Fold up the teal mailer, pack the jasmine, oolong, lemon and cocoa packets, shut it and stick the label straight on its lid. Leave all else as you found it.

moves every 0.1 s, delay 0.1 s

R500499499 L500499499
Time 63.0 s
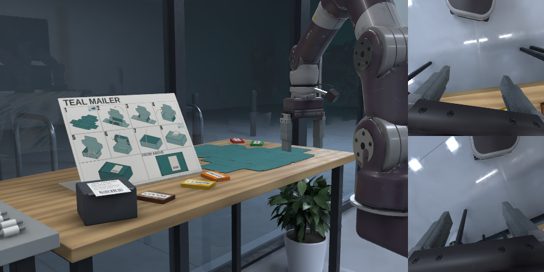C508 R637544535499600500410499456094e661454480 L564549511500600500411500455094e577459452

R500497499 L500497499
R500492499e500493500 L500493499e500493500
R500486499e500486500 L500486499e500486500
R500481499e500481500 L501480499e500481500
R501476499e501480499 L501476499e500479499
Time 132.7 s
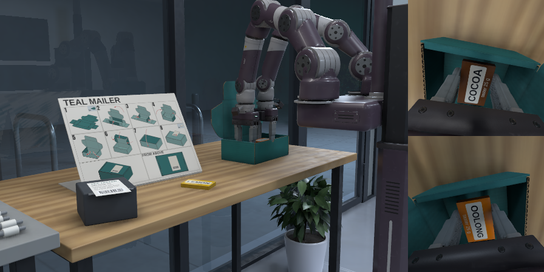C508 R563573659501600499574499433055e589450648 L540574634500600500425500566055e555451608

R501521499501499500500 L501520500
R501515499 L500515500
R501511499500500501513 L501511499500500500513
R501506499 L501506499
hold
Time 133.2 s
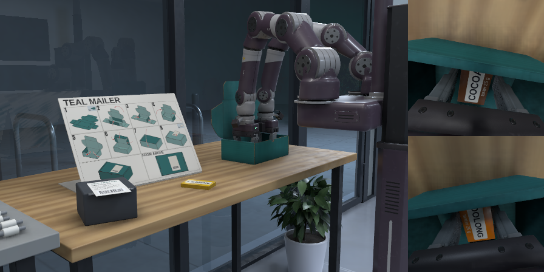C508 R563579659500600500575500433068e586457649 L540580634500600500425500567068e553458611

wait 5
R500499499
hold
R500499500
hold
hold
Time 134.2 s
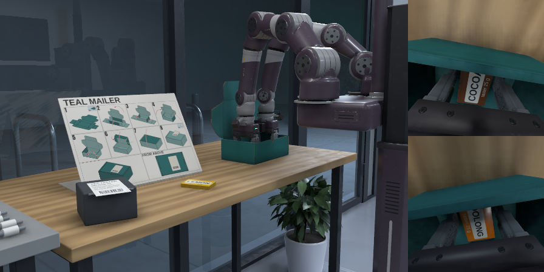C508 R563579659500600500574500433068e586457649 L540580634500600500425500567068e553458611

R501487499 L500486499
R501473500 L500472498500499500500
R503463501 L500462496500498500500
R506459503500499500504 L498458492500496500503
R513457509500497500500 L494458485500491500500
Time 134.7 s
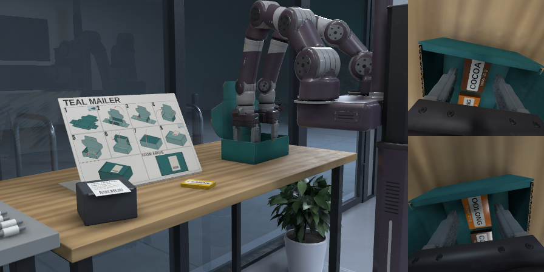C508 R564565660499600500575500434072e593445647 L539565632500600501423500564071e556446604

R521461516500496499500 L490463477499486500500
R529479523500495499500 L488476473499483500500
R536499529500494499504 L487491471500482500500
R537512534500493499500 L486502469499481500500
R533516537500493499503 L486507469499481500504
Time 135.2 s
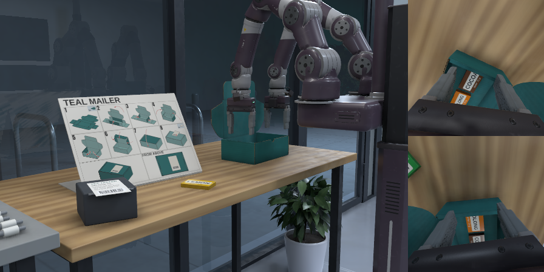C508 R581558675500600499582500443079e605438655 L531556616500600501406500534071e554437592

R526514541501492500500 L487510468499481500500
R517510546501491500500 L487511468499481500504
R502507548501491499500 L486512467500481501500
R488505548501491499505 L486511467500481501500
R477502546501490500500 L485510467499481500500
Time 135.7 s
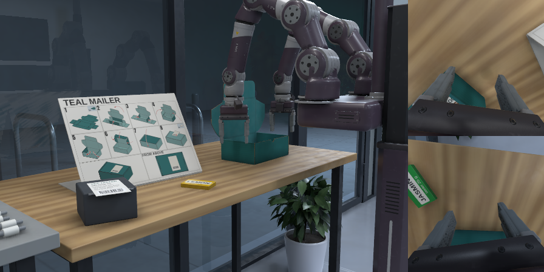C508 R584562698500600499590500456084e608446670 L525561601500600501400500503076e545439585

R471499544501490500500 L485509466499481500503
R468498542501491500500 L485507465499481501500
R469499539501491500500 L486506465499481501500
R472505534501492500500 L486505465500481500500
R477512528501493501500 L486503465500481500503
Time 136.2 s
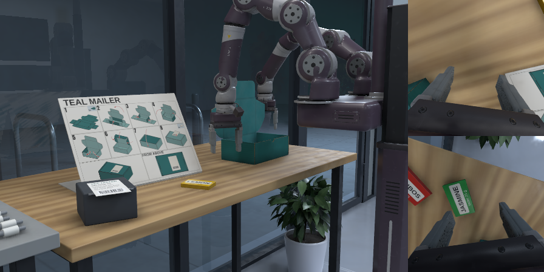C508 R567563721501600499596499473084e602462679 L515566581500600501407501464082e536442574

R485519518 L485502465499481500500
R493521509501498501500 L486501466499481501500
R498514503 L486499465499481501500
L486497465499481500500
R501500500 L486495465499481500500
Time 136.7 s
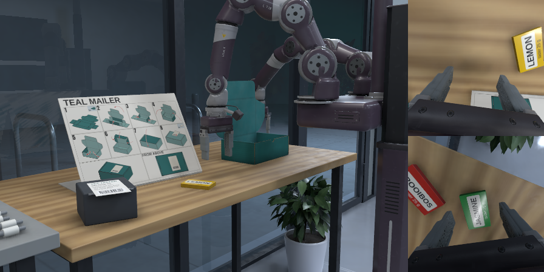C508 R564570725500600499597500476084e599472682 L507565562500600501425501434082e532442561

R501500500501500500500 L487495466499481500500
L487495467499481500500
L487495468499482501500
L487501468499482501500
L489509471499483500500
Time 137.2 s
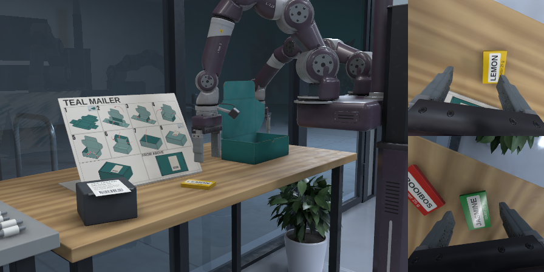C508 R564571725500600500597500476084e599472682 L501564546500600500449500414082e530443549

L492516479499488500500
L496520488500494500500
R501499500 L499514495500497501500
hold
L502499500
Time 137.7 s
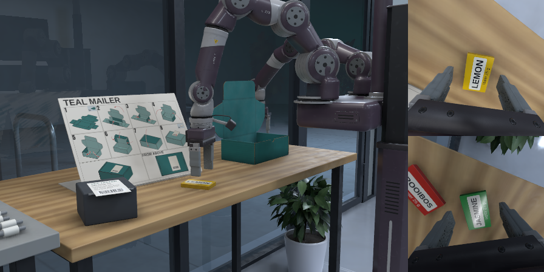C508 R564570725500600500597500476084e599472682 L498572540500600500460500408082e525450544

hold
hold
hold
R500509499500499500495 L501508498500500500497
R500518499500499500490 L501518497500499500492
R499522499 L501522497
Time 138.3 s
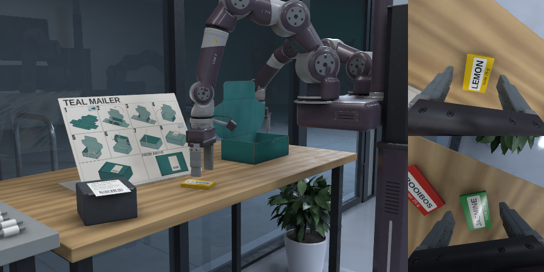C508 R564573725500600500597500477073e599476683 L498574540500600500461500408074e523453544

R499519499 L500519497
R501512499 L501512498
hold
R501499500
R501499500500500501476 L502498500500500500475
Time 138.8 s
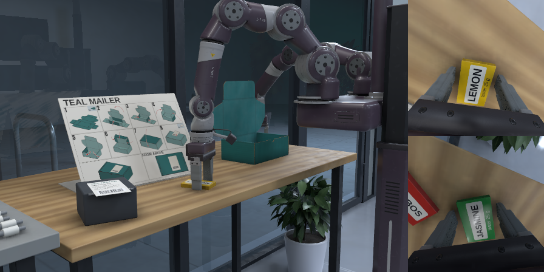C508 R563580724500600500597500477074e598480683 L498581539500600500461500408074e521458543

hold
hold
hold
R501497500 L501497499
R501487499 L501486500
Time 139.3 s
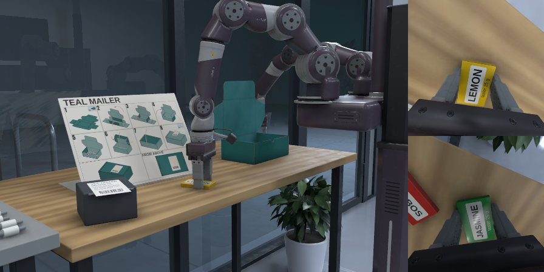C508 R563580725500600500597500477055e598480683 L498581539500600500461500408054e521457543

R503475497 L501475502500502500500
R507468493500502500500 L503472508500506500500
R512467487500504500500 L506475515500510500500
R518476480499505499500 L507485521500512500500
R521484475499507499500 L507495523500512500500
